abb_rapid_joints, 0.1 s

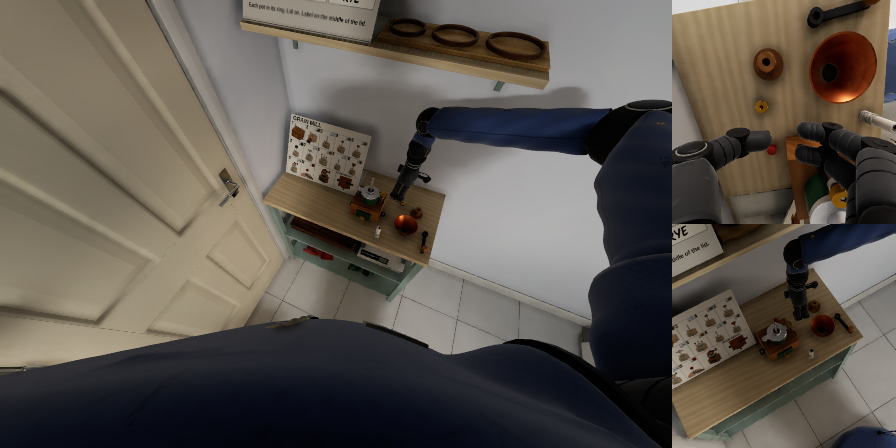R joints 82 32 -108 85 -67 -4 -8, 806 -204 118, -2 1 -100, -87 49 2, 27, tips 0 -26 158, 15 24 160, -15 24 160. Torso joints 929. Base. Camera 127 2 929, 51 7 -86, 13 -99 0
MoveAbsJ [81.7,32.3,-108.5,85.0,-66.7,-4.2,-7.9], vmax, fine, tool0;
g_MoveTo 27.4;
Set_thumb [0.0,-25.7,158.4];
Set_index [15.2,24.2,159.7];
Set_middle [-15.2,24.2,159.5];
Set_torso [929.3];
Set_base [0.0,0.0,0.0];

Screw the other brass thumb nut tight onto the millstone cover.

MoveAbsJ [79.1,30.8,-109.4,77.0,-63.6,-3.7,-13.0], vmax, fine, tool0;
g_MoveTo 27.5;
Set_thumb [0.0,-25.9,158.4];
Set_index [15.2,24.4,159.6];
Set_middle [-15.2,23.8,159.6];
